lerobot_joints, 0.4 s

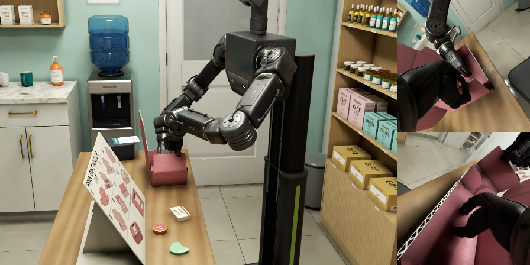R joints 18 45 -55 102 65 -45 -49, 376 -118 15, 9 0 -100, 14 99 1, 38, tips 12 14 104, 20 64 105, 5 64 105, -8 33 56, -18 33 50. L joints 51 36 -81 112 66 -55 -19, 368 10 124, 1 5 -100, 0 100 5, 0, tips 14 -27 91, 17 -39 91, 5 -37 53, -9 -36 47, -18 -35 43. Torso joints 887. Base. Camera 801 1561 768, -30 -90 -32, -95 31 1
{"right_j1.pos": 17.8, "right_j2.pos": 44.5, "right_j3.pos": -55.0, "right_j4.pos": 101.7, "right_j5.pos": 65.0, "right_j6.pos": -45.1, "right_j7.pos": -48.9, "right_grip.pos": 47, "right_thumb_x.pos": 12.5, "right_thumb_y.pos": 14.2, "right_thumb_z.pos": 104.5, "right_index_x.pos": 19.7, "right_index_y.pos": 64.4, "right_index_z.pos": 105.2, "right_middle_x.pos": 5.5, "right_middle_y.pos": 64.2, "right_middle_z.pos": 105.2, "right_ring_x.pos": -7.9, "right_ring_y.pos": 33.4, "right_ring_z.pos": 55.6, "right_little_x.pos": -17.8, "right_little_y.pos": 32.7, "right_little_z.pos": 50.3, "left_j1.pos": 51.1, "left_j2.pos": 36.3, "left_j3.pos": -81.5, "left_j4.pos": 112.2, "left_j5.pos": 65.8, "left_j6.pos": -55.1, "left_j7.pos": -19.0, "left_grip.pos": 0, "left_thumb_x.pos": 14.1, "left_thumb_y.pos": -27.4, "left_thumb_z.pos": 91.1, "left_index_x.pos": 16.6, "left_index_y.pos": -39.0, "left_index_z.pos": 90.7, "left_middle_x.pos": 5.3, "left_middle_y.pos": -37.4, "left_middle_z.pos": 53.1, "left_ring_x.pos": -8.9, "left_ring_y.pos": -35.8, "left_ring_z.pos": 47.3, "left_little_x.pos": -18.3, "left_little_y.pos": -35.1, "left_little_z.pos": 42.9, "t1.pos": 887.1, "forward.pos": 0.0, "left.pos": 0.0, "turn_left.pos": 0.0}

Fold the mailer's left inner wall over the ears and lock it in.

{"right_j1.pos": 17.5, "right_j2.pos": 43.9, "right_j3.pos": -55.5, "right_j4.pos": 99.7, "right_j5.pos": 66.1, "right_j6.pos": -44.1, "right_j7.pos": -51.1, "right_grip.pos": 28, "right_thumb_x.pos": 13.4, "right_thumb_y.pos": 18.0, "right_thumb_z.pos": 104.9, "right_index_x.pos": 20.9, "right_index_y.pos": 63.9, "right_index_z.pos": 105.4, "right_middle_x.pos": 5.5, "right_middle_y.pos": 64.4, "right_middle_z.pos": 105.3, "right_ring_x.pos": -8.0, "right_ring_y.pos": 33.3, "right_ring_z.pos": 55.6, "right_little_x.pos": -17.5, "right_little_y.pos": 32.7, "right_little_z.pos": 50.0, "left_j1.pos": 42.5, "left_j2.pos": 47.9, "left_j3.pos": -76.2, "left_j4.pos": 108.3, "left_j5.pos": 90.6, "left_j6.pos": -39.1, "left_j7.pos": -50.4, "left_grip.pos": 0, "left_thumb_x.pos": 16.2, "left_thumb_y.pos": -43.3, "left_thumb_z.pos": 82.5, "left_index_x.pos": 19.8, "left_index_y.pos": -26.7, "left_index_z.pos": 79.6, "left_middle_x.pos": 5.2, "left_middle_y.pos": -37.4, "left_middle_z.pos": 53.1, "left_ring_x.pos": -9.0, "left_ring_y.pos": -36.0, "left_ring_z.pos": 47.2, "left_little_x.pos": -17.8, "left_little_y.pos": -34.3, "left_little_z.pos": 43.4, "t1.pos": 886.0, "forward.pos": 0.0, "left.pos": 0.0, "turn_left.pos": 0.0}
